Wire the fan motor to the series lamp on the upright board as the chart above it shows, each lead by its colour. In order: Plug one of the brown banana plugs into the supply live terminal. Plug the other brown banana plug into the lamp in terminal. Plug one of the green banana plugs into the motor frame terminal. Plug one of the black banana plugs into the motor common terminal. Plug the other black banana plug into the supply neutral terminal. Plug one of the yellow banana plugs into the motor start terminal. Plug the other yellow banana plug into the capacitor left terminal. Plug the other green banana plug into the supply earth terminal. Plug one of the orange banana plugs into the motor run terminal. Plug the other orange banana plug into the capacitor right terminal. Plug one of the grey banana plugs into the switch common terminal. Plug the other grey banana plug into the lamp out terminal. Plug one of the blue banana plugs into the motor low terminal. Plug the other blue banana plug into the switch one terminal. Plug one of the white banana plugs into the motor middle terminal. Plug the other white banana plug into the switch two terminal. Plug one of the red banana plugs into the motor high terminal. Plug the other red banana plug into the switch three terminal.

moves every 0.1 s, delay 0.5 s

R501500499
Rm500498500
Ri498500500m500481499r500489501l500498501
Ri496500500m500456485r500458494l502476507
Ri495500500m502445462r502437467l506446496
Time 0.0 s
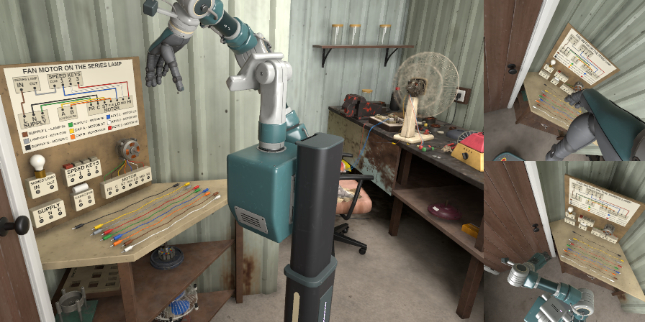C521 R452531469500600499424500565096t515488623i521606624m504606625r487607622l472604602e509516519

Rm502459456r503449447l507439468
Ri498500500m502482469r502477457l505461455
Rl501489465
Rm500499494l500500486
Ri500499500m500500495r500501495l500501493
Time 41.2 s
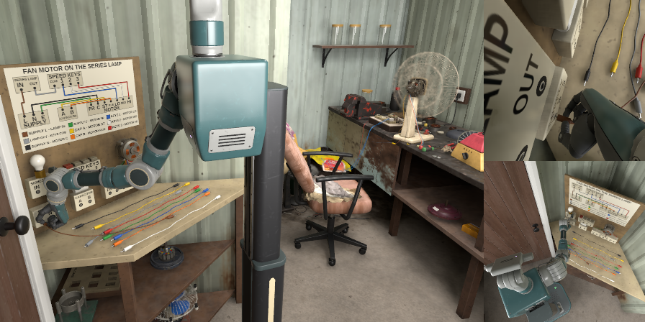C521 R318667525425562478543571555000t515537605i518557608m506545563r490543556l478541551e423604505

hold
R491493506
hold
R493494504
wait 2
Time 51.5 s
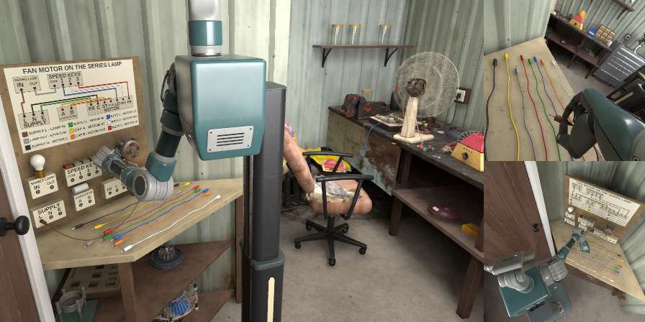C521 R395654560497599515598500522001t517534607i519555609m506545563r490543556l478542551e432610488

R462483463495488508500e493496494
R462484464495489508500e493496498
R461485464495489509500e491495498
R460486465496488510500e490494496
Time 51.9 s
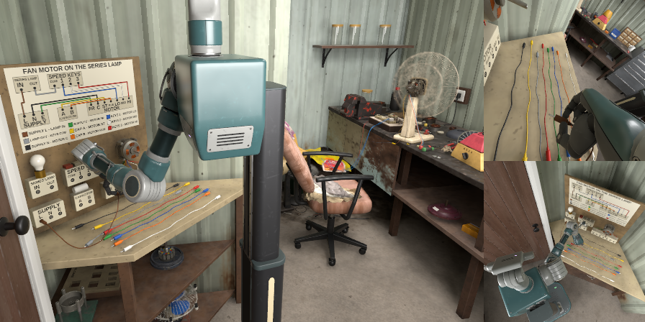C521 R380648546487599505592510538001t517534607i519555609m506545563r490543556l478542551e428608483

R459487467498488511500e490494497
R456490474501490514500e492495501
R455495484504491516500e495497504
R460502499508494517500e498500506
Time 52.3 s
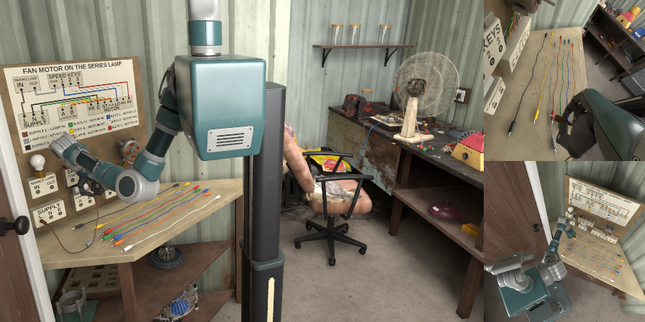C521 R362641530475597495582524552001t517534607i519555609m506545563r490543556l478542551e425606479

R467507514510498517500
R475507519508500512500
R481504517504500507500e493498516
R489501511e494498514
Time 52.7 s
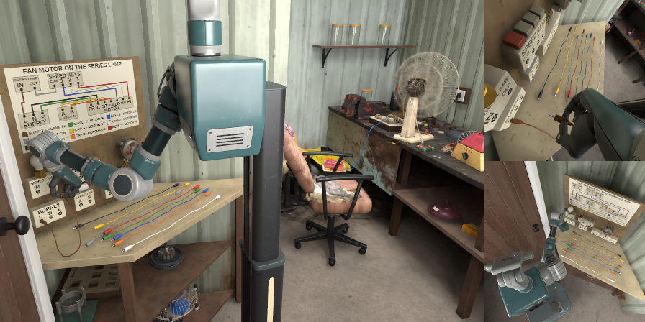C521 R342636517460591489567537564001t517534607i519555609m506545563r490543556l478542551e421603477

R498500504501500501500e498499507
hold
R502499499
hold
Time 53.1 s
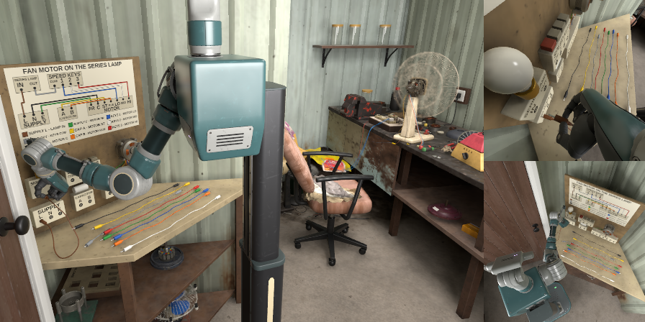C521 R327638522444582497557541571001t517534607i519555609m506545563r490543556l478542551e420603481

hold
hold
hold
hold
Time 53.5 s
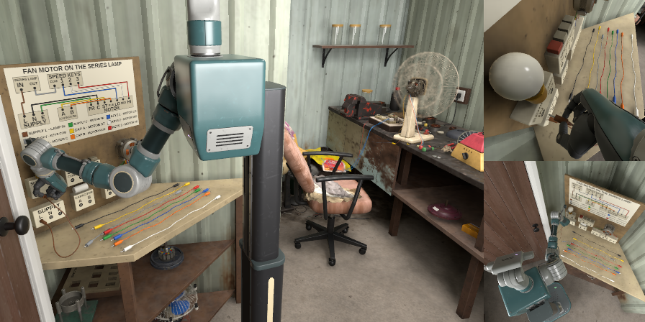C521 R325638524442582498556542572001t517534607i519555609m506545563r490543556l478542551e419603484

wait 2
R498498503500496501500e500501511
R495497506500493501500e501502521
R496497506500494501500e499500520
R497498503e498498514
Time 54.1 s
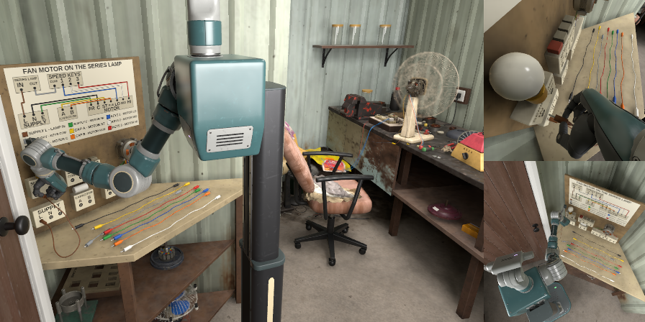C521 R325639524442582498556542572001t517534607i519555609m506545563r490543556l478542551e419603484

R498499501e497498510
R499499501e497498509
Re497499506
hold
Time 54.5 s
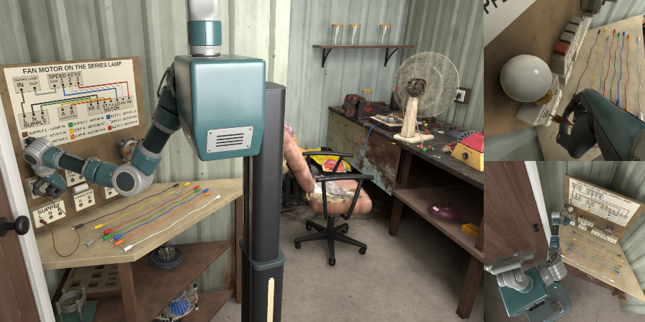C521 R324638526442581494551542575001t517534607i519555609m506545563r490543556l478542551e419603488

R501498500500500500500
hold
R500499500
hold
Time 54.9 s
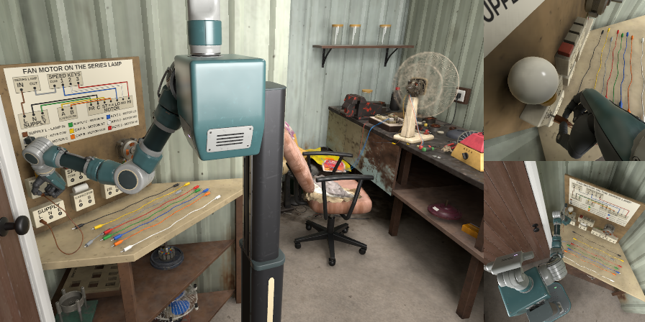C521 R323638526442581493550542576001t517534607i519555609m506545563r490543556l478542551e419603493

Rt501515492i503485489m500500501r500499501l500500501
R499498501t503523485i506478482e497498506
R498498502t503526482i506475478e496497509
R496498502t504526482i506474478r500501500
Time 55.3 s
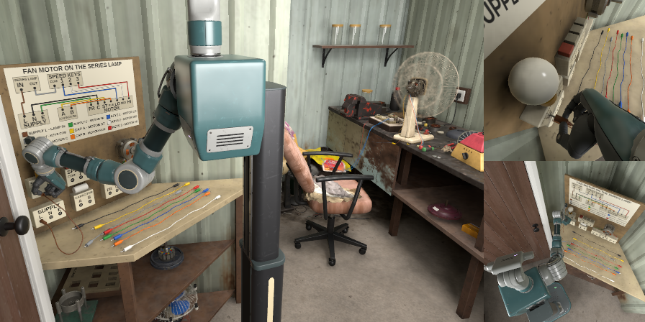C521 R323638526442581493550542576001t517534607i519555609m506545563r490543556l478542551e419603493

R495498503m500500499
R494497503i507474477l501500499
R494496502
R492496503
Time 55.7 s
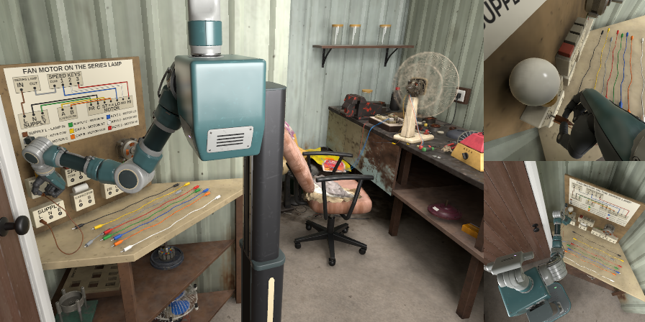C521 R322638527442581493550542576000t516535606i519555609m506545564r490542556l478542551e419603494

R491495503
R490495503
R489495504
hold
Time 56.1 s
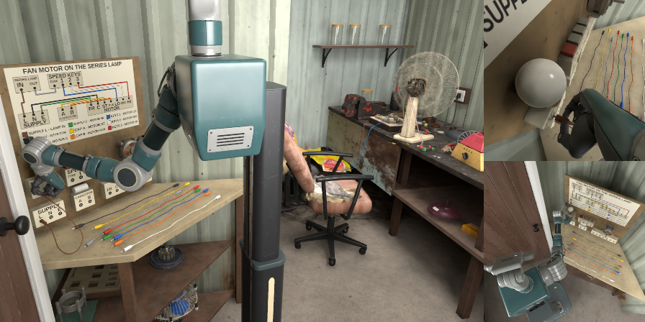C521 R321638527442581493550542575000t516536606i518556609m507545563r490543556l478542551e417602496

hold
hold
hold
R494496501t507523484i507473479r500500499
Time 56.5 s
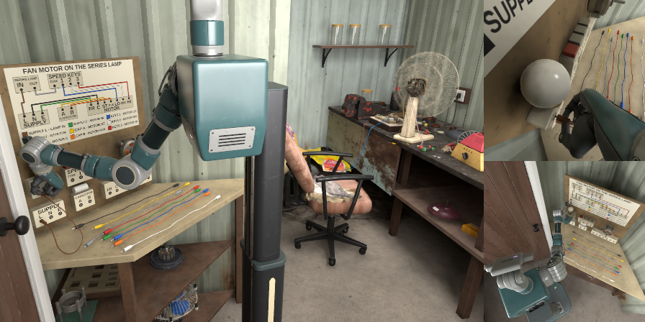C521 R320638528443582493551542575000t513537605i518557609m507545563r490543556l478542551e415601496

R497497500t503512494i503485492
R500497499t500499500i500499500r500500501
R501498499i500501500r500500501
Rt500498500i500502500
R501499498t500498500i500502500
Rt500496500i500503499
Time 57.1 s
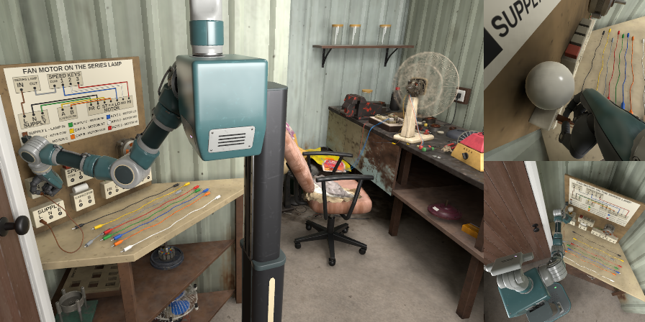C521 R319638528443582493551542575000t514537605i518557609m506545563r490543556l478542551e415600496

Rt501494500i499507498m500499505r500498503l500500503
Rt503496501i499507498m500499506r500499504l500499503
Ri500504499m500500506r500498506l501498506
R505496499i500499500m500500506r499500504l500499503
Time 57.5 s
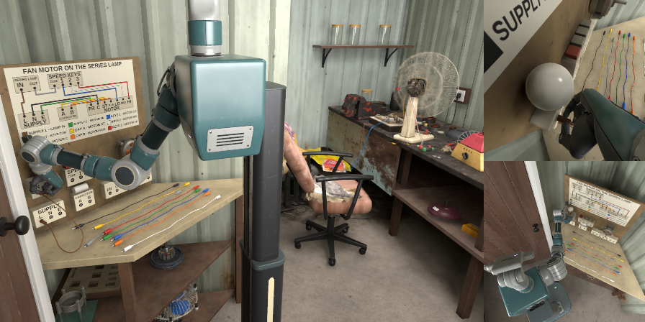C521 R319638528442581493550542575002t514535605i518559610m506545563r490543557l478542551e416601496

R514487496t501500500i500498500m500500505r499500503l501498503
R526481494500501500500t501500500m500500504r500500502l500499503e517510508
R540480492500503499500e526515511
R549484499500505498500r500500501e530516507
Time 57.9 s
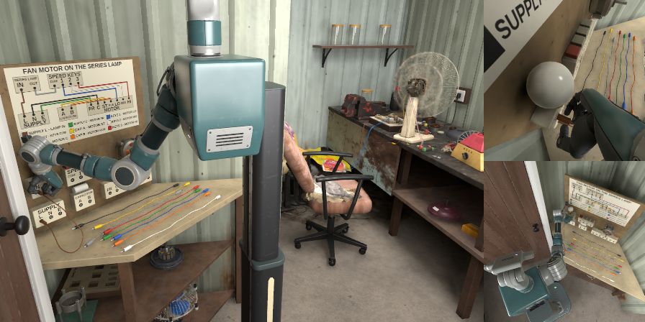C521 R319637528442581493550542576010t515529606i517565608m507544567r490542559l478542553e416601496

R552491513500507498500r500499501l500500501e530514506
R550497526501510497500e528511509
R549500533501511496500r500499501e526508512
R548501536500511496500e524506513
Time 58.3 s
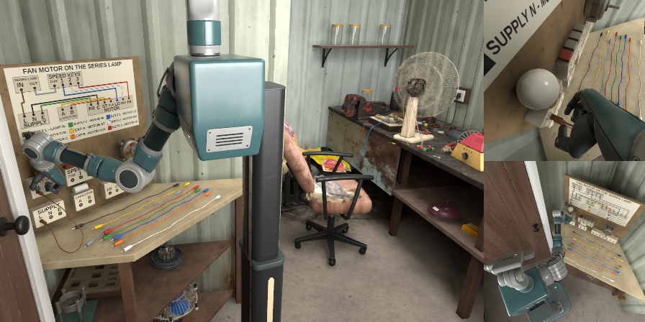C521 R325633527442581494550542575010t517529606i517565608m507543573r490541564l479539557e420604497

R547500537500511496500e523505513
R547500537501511496500e522504513
R546501537501511497500e522503513
R545501537501511497500e521502514
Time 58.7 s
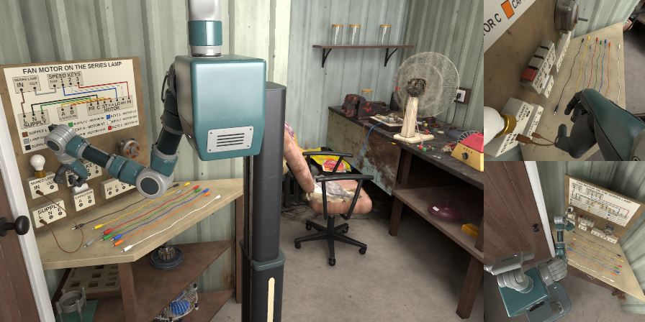C521 R346629532444583500559540570010t517529606i517565608m507544574r490540565l478539559e434610500

R545501538501512496500e519501514
R545501539501512496500e515500510
R545502538501511496500e513500507
R545502537501511496500e513499510
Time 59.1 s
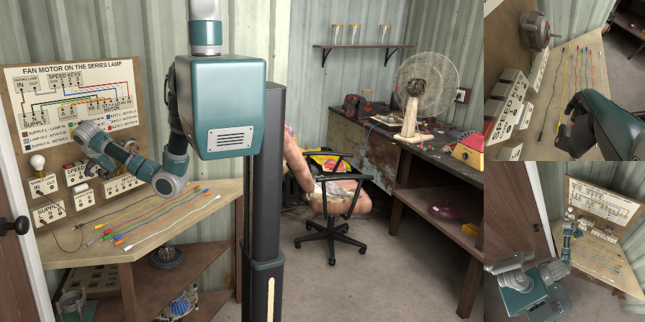C521 R366629549449586509572536559010t517529606i517565608m507544574r490540566l478539559e445613505

R544502538501512496500e513497515
R544502539501513496500e512496517
R544502539501513496500e510495517
R544501538501513496500e509495518
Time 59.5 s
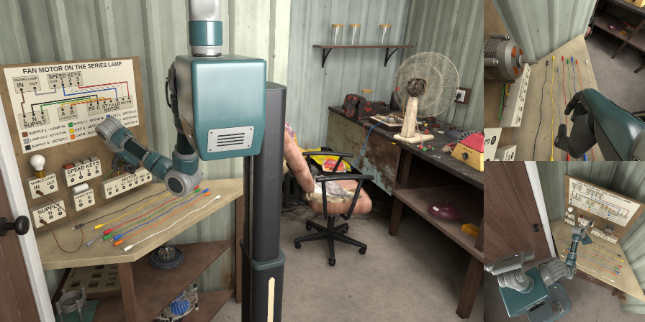C521 R385630566456588518583532546010t517529606i517565608m507544574r490540566l478539559e453614510

R544501538501514496500e507494519
R543501538501515495500e504492521
R543502538501517494500e501490523
R541502537501519494500e497488525
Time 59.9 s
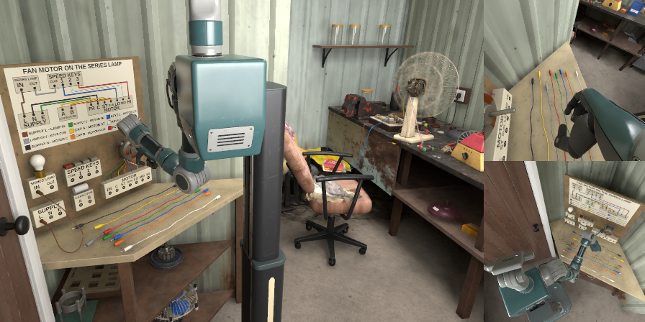C521 R404631583465590526591527531010t517529606i517565608m507544574r490540566l478539559e459613515

R539503535502522493500e492486527
R532502528502524492500e486485527
R519502517502525492500e474486521
R508501507502525492500e462487514
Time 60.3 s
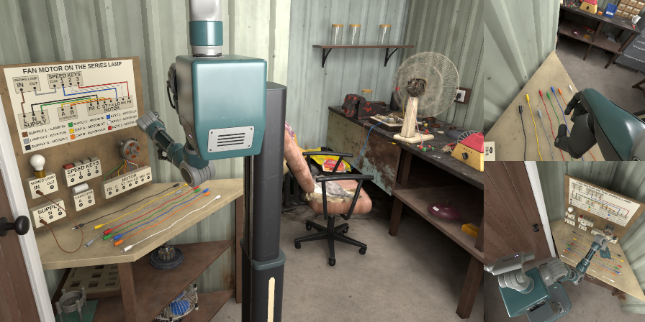C521 R424632601476592532597521512010t517529606i517565608m507544574r490540566l478539559e463610523

R501502500501523493500e457487510
R498502498501519494500e461485509
R499502498501515495500e469485508
R500502499501510497500
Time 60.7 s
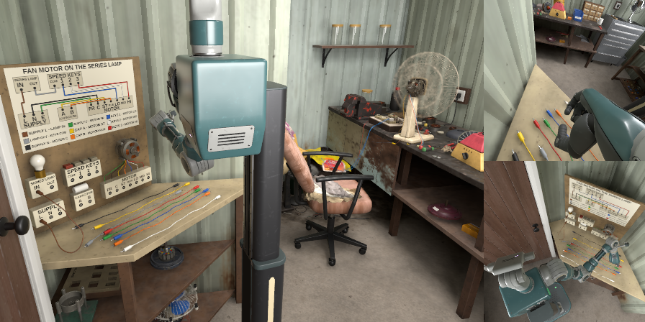C521 R441634617497592538597511480010t517529606i517565608m507544574r490540566l478539559e460605534

hold
R501500499500501499500
hold
hold
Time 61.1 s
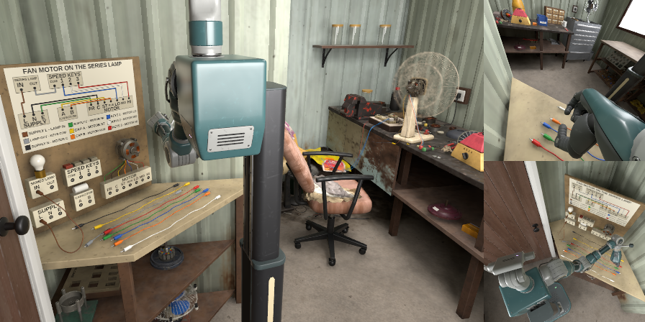C521 R443635619522591536585501447010t517529606i517565608m507544574r490540566l478539559e441598538

R501500499
R501504499e496503501
R501511499e496511501
R500518498e498518502
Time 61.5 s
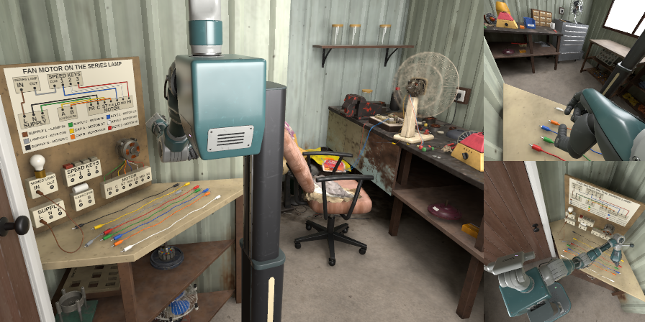C521 R443636619526590535581500441010t517529606i517565608m507544574r490540566l478539559e440597539

R500523499e499520502
R501528499e498520502
R501525499e499519502
R500520498e499519502
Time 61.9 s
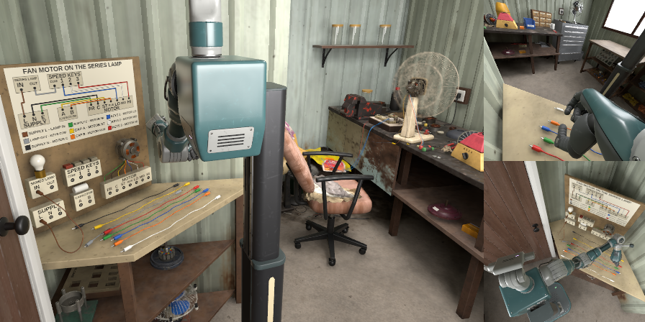C521 R444637619526590535581499441010t517529606i517565608m507544574r490540566l478539559e439598539

R501519499e499519503
R501521499e499519503
R501521499e499519503
R500520499e499519502
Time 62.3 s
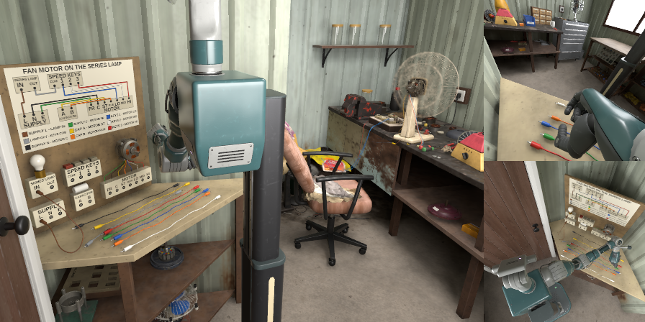C521 R444648619526590535581499441010t517529606i517565608m507544574r490540566l478539559e439607539

R500520498e499519502
R501519499e499518502
R501515499e500518503
R501508499e500513503
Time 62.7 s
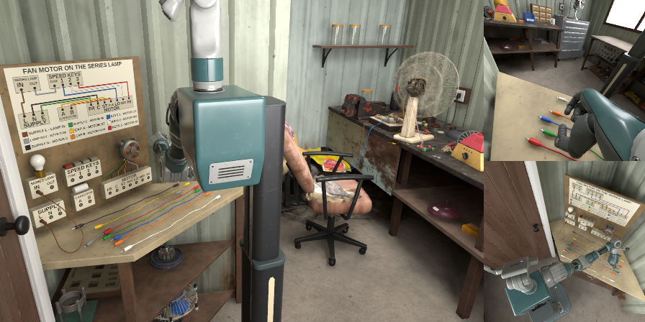C521 R444658619526590535581499441010t517529606i517565608m507544574r490540566l478539559e439616539

hold
hold
hold
hold
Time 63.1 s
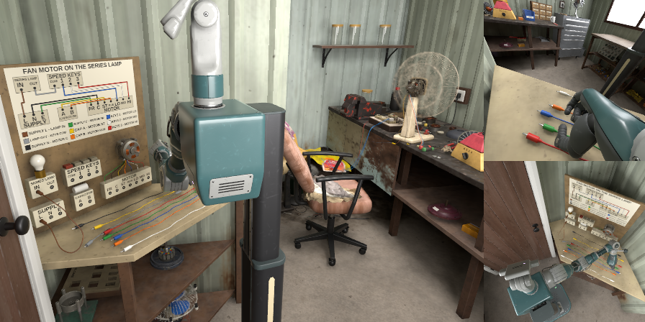C521 R444666619526590535581499441010t517529606i517565608m507544574r490540566l478539559e439625539

R502506502e495496503
R504512506e491493504
R506517508e490491507
R507521509501501501500e493489510
